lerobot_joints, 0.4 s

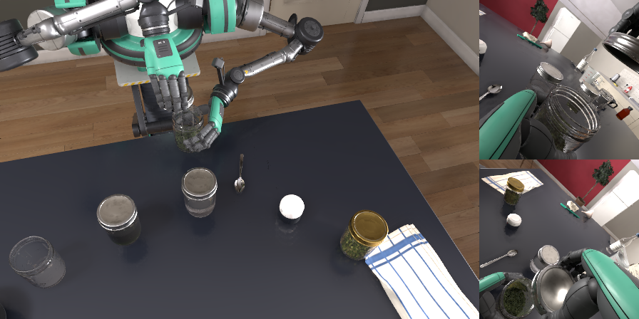R joints 121 27 -74 110 -99 100 -104, 429 9 264, 1 0 -100, 100 10 1, 81, tips 15 0 125, 21 96 125, 4 97 125, -12 91 121, -27 91 109. L joints 42 70 -54 144 11 -29 135, 418 22 103, 14 -94 -31, -99 -15 0, 66, tips 15 -4 124, 21 -84 125, 4 -86 125, -13 -88 122, -27 -87 109. Torso joints 224. Camera 1085 -60 887, -56 21 -80, 28 96 6
{"right_j1.pos": 121.4, "right_j2.pos": 26.9, "right_j3.pos": -74.2, "right_j4.pos": 110.1, "right_j5.pos": -98.6, "right_j6.pos": 99.5, "right_j7.pos": -103.7, "right_grip.pos": 85, "right_thumb_x.pos": 14.8, "right_thumb_y.pos": -0.2, "right_thumb_z.pos": 124.6, "right_index_x.pos": 21.1, "right_index_y.pos": 95.7, "right_index_z.pos": 125.3, "right_middle_x.pos": 3.8, "right_middle_y.pos": 96.6, "right_middle_z.pos": 125.0, "right_ring_x.pos": -12.4, "right_ring_y.pos": 91.5, "right_ring_z.pos": 121.3, "right_little_x.pos": -27.2, "right_little_y.pos": 90.9, "right_little_z.pos": 108.6, "left_j1.pos": 42.2, "left_j2.pos": 69.8, "left_j3.pos": -54.3, "left_j4.pos": 143.5, "left_j5.pos": 11.3, "left_j6.pos": -29.3, "left_j7.pos": 135.3, "left_grip.pos": 69, "left_thumb_x.pos": 14.8, "left_thumb_y.pos": -4.1, "left_thumb_z.pos": 123.9, "left_index_x.pos": 21.1, "left_index_y.pos": -84.2, "left_index_z.pos": 125.1, "left_middle_x.pos": 3.7, "left_middle_y.pos": -86.0, "left_middle_z.pos": 125.4, "left_ring_x.pos": -12.7, "left_ring_y.pos": -88.3, "left_ring_z.pos": 121.7, "left_little_x.pos": -27.1, "left_little_y.pos": -87.3, "left_little_z.pos": 109.0, "t1.pos": 223.9}

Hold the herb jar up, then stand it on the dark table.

{"right_j1.pos": 118.1, "right_j2.pos": 24.3, "right_j3.pos": -79.2, "right_j4.pos": 116.1, "right_j5.pos": -103.2, "right_j6.pos": 96.4, "right_j7.pos": -95.2, "right_grip.pos": 69, "right_thumb_x.pos": 16.0, "right_thumb_y.pos": 44.6, "right_thumb_z.pos": 119.5, "right_index_x.pos": 20.0, "right_index_y.pos": 69.5, "right_index_z.pos": 125.1, "right_middle_x.pos": 4.6, "right_middle_y.pos": 81.4, "right_middle_z.pos": 124.2, "right_ring_x.pos": -11.8, "right_ring_y.pos": 85.1, "right_ring_z.pos": 121.4, "right_little_x.pos": -27.3, "right_little_y.pos": 91.8, "right_little_z.pos": 108.6, "left_j1.pos": 42.3, "left_j2.pos": 69.9, "left_j3.pos": -54.3, "left_j4.pos": 143.7, "left_j5.pos": 11.5, "left_j6.pos": -29.5, "left_j7.pos": 135.2, "left_grip.pos": 53, "left_thumb_x.pos": 15.8, "left_thumb_y.pos": -47.2, "left_thumb_z.pos": 116.9, "left_index_x.pos": 21.0, "left_index_y.pos": -59.2, "left_index_z.pos": 122.0, "left_middle_x.pos": 3.9, "left_middle_y.pos": -71.7, "left_middle_z.pos": 122.3, "left_ring_x.pos": -12.4, "left_ring_y.pos": -82.0, "left_ring_z.pos": 121.5, "left_little_x.pos": -26.3, "left_little_y.pos": -82.1, "left_little_z.pos": 110.0, "t1.pos": 223.9}
